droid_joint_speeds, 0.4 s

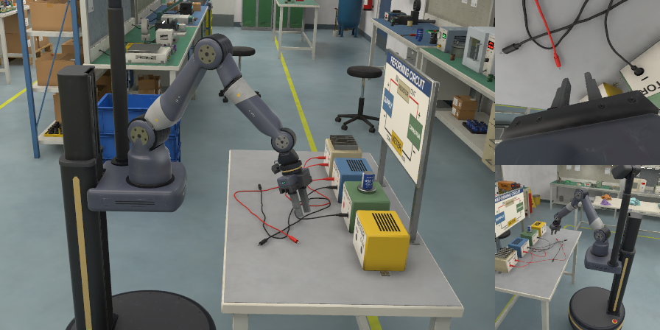R joints 22 44 87 -14 28 29, 557 -228 89, 29 -24 -93, 65 76 0, 30. Torso joints 504. Base. Camera 343 -1799 853, 2 93 -37, 100 -1 3

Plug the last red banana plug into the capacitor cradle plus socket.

[0.06, 0.07, 0.12, -0.41, -0.08, 0.77, 0.73, 0.000, 0.000, 0.000, 0.000]
